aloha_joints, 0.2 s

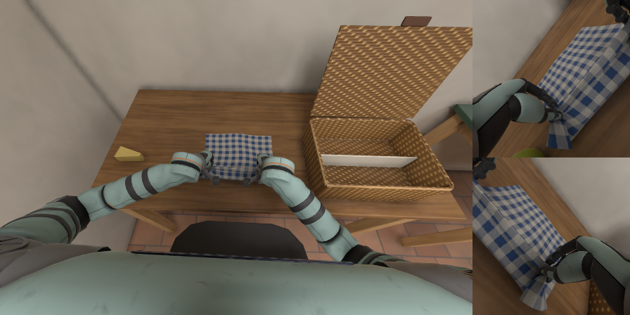R joints 8 13 -39 117 24 -103 71, 363 -70 75, 0 0 -100, 100 8 0, 0, tips 16 41 103, 18 52 105, 4 36 104. L joints 22 38 -53 122 37 -96 89, 367 118 75, 0 0 -100, -99 13 0, 0, tips 15 -39 105, 18 -50 105, 3 -39 106. Torso joints 385. Base. Camera 69 4 652, 52 2 -86, 5 -100 0
[0.388, 0.667, -0.931, 2.124, 0.640, -1.669, 1.559, 0.00, 0.015, -0.039, 0.105, 0.018, -0.050, 0.105, 0.003, -0.039, 0.106, 0.143, 0.227, -0.688, 2.046, 0.413, -1.797, 1.241, 0.00, 0.016, 0.041, 0.103, 0.018, 0.052, 0.105, 0.004, 0.036, 0.104, 0.385, 0.000, 0.000, 0.000]

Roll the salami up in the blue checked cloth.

[0.460, 0.649, -0.917, 2.011, 0.668, -1.597, 1.507, 0.00, 0.015, -0.053, 0.099, 0.017, -0.044, 0.103, 0.004, -0.033, 0.103, 0.230, 0.228, -0.651, 1.942, 0.451, -1.742, 1.217, 0.01, 0.015, 0.051, 0.098, 0.017, 0.045, 0.102, 0.004, 0.033, 0.102, 0.385, 0.000, 0.000, 0.000]
